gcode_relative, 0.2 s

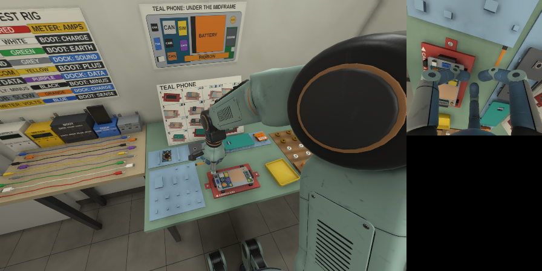R 397 66 850, -1 0 -100, 97 -25 -1, 17, tips 0 -17 132, 14 8 132, -14 8 132. Base. Head -14 46. Camera 62 190 1396, 68 -17 -72, -25 -97 0

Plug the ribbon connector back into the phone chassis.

G91 G1 X26.6 Y10.6 Z-2.1 A0.2 B0.1 C7.1 S17.6
